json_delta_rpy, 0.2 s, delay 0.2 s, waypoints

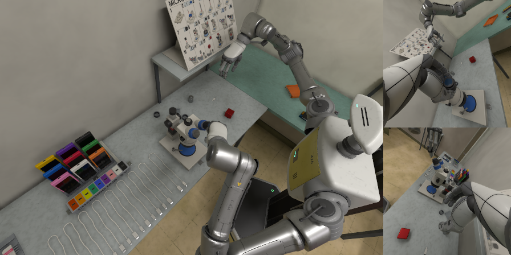R 544 -307 354, 0 0 -100, 49 87 0, 54, tips 13 16 134, 25 86 136, 7 85 136, -11 43 71. L 512 81 333, 23 -22 -95, -11 96 -26, 29, tips 15 -27 134, 26 -73 136, 7 -72 135, -12 -46 60. Base. Camera 501 492 995, 13 -54 -83, -94 -34 7

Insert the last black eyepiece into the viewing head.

{"right": {"position": {"x": 0.0, "y": -0.9, "z": -0.3}, "thumb": {"thumb_x": 0.0, "thumb_y": 0.3, "thumb_z": 0.0}, "index": {"index_x": 0.0, "index_y": -0.4, "index_z": 0.0}, "middle": {"middle_x": 0.0, "middle_y": 0.1, "middle_z": 0.0}, "ring": {"ring_x": 0.0, "ring_y": 0.3, "ring_z": -0.3}}, "left": {"position": {"x": 33.5, "y": 1.5, "z": 6.0}, "rotation": {"roll": -6.4, "pitch": -10.5, "yaw": -3.7}, "grip": 0.14, "thumb": {"thumb_x": 2.0, "thumb_y": -18.0, "thumb_z": -4.9}, "index": {"index_x": -1.8, "index_y": 10.8, "index_z": -2.3}, "middle": {"middle_x": -0.4, "middle_y": 6.4, "middle_z": -2.7}, "ring": {"ring_x": 0.0, "ring_y": 0.4, "ring_z": 0.5}}, "base": {"forward": -0.1, "left": -0.3, "turn_left": 0.0}}
